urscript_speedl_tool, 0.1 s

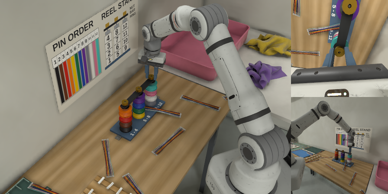R 38 946 1206, 0 100 0, -95 0 30, 26. Base. Camera 1896, 1 66 75, 100 -1 0

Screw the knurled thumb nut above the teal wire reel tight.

speedl(in_tool([0.000, 0.000, 0.000, 0.00, 0.01, 2.09]), a=5)
rq_move(211)
set_base([0.000, 0.000, 0.00])
